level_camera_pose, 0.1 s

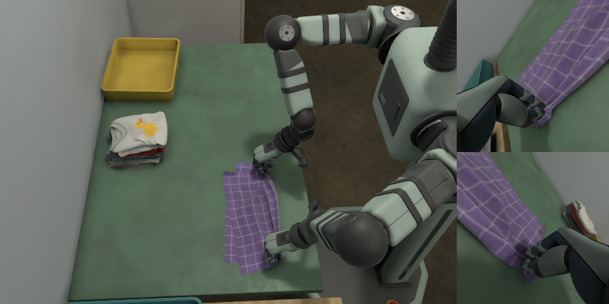R 100 1124 814, -2 100 0, -100 -2 -7, 0, tips 12 32 105, 18 42 106, 4 42 105, -11 39 102. L 117 1123 541, -2 100 0, 100 2 0, 0, tips 12 -33 103, 18 -40 105, 3 -39 105, -10 -38 102. Base. Camera 1920, -1 79 62, 100 1 0
R525781453498600500400498493000t500500500i500500500m500500500r500500500 L529781385498600500600502500000t500500500i500500500m500500500r500500500 B500500500

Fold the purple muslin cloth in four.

R525782453t505534481i497481490m501490494 L529781385497600500600503500000t505472486i496519490m502511494r500499500
